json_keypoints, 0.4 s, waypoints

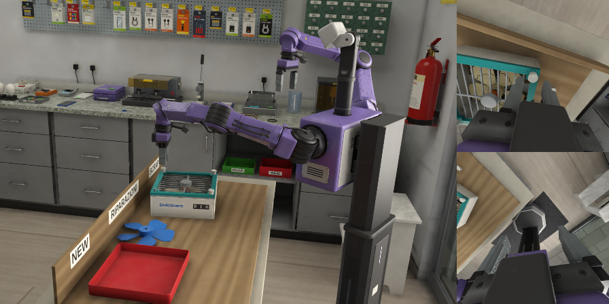R 408 -119 450, 0 0 -100, 0 -100 0, 94. L 653 367 161, 0 0 -100, 65 -76 0, 36. Base. Camera -708 1564 787, 62 -73 -31, -75 -66 5
{"right": {"points": [407.6, -119.1, 570.1, 407.6, -62.1, 450.1, 407.6, -176.1, 450.1]}, "left": {"points": [652.9, 367.5, 281.2, 671.4, 345.6, 161.3, 634.8, 388.6, 161.1]}, "base": [0.0, 0.0, 0.000]}

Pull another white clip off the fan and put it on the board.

{"right": {"points": [407.5, -119.0, 570.1, 407.6, -62.0, 450.1, 407.6, -176.0, 450.1]}, "left": {"points": [653.9, 366.0, 240.5, 671.2, 345.9, 120.5, 636.7, 386.7, 120.6]}}
